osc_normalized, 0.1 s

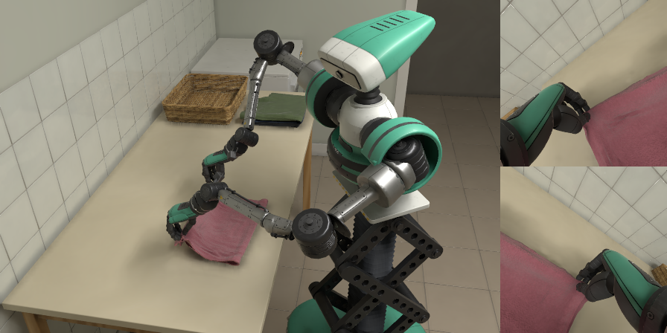R 442 -307 81, 13 1 -99, 85 -51 11, 2, tips 13 35 124, 22 51 126, 3 52 128, -13 47 122, -28 49 109. L 582 -71 81, 6 -10 -99, -86 49 -10, 0, tips 16 -42 122, 21 -59 126, 4 -56 125, -13 -51 121, -28 -53 109. Base. Camera 676 1178 1046, -21 -83 -52, -96 27 -4

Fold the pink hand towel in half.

[-0.002, 0.006, 0.022, -0.008, -0.015, 0.001, 1.00, 0.000, 0.000, 0.000, 0.000, 0.000, 0.000, 0.000, 0.000, 0.000, 0.000, 0.000, 0.000, 0.000, 0.000, 0.000, -0.005, 0.006, 0.023, 0.000, -0.015, -0.003, 1.00, 0.000, 0.000, 0.000, 0.000, 0.000, 0.000, 0.000, 0.000, 0.000, 0.000, 0.000, 0.000, 0.000, 0.000, 0.000, 0.000, 0.000, 0.000]
